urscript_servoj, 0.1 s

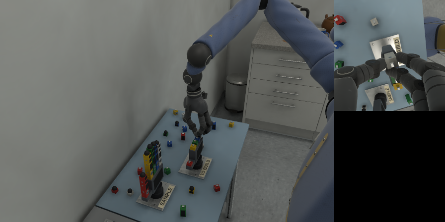R joints 122 33 -119 123 -67 23 8, 602 -128 177, -11 1 -99, -98 18 11, 4, tips 0 -15 174, 15 20 178, -15 3 174. Torso joints 629. Base. Camera 176 768 941, 45 -70 -55, -85 -52 -4
servoj([2.1328, 0.5768, -2.0704, 2.1537, -1.1707, 0.3983, 0.1322])
rq_move(248)
set_thumb([0.000, -0.015, 0.174])
set_index([0.015, 0.020, 0.178])
set_middle([-0.015, 0.003, 0.174])
set_torso([0.629])
set_base([0.000, 0.000, 0.0000])

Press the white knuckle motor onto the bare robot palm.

servoj([2.1319, 0.5785, -2.0681, 2.1550, -1.1710, 0.3988, 0.1405])
rq_move(255)
set_thumb([0.000, 0.010, 0.161])
set_index([0.015, -0.005, 0.168])
set_middle([-0.015, -0.013, 0.166])
set_base([0.000, 0.000, 0.0001])
